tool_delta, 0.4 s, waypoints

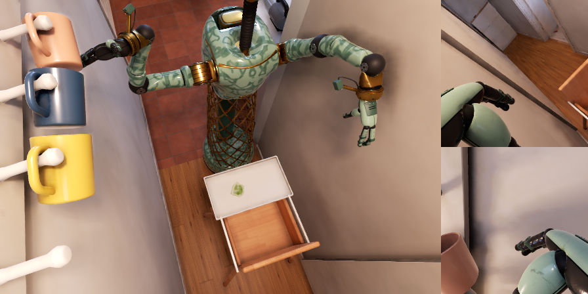R -290 485 441, 11 -54 -83, -94 21 -27, 81, tips 12 -14 101, 18 90 104, 3 94 103. L 417 693 360, 0 100 0, -30 0 95, 81, tips 13 10 103, 18 -89 104, 3 -90 105. Camera 1974, 1 92 40, 100 -2 0

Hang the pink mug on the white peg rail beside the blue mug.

done
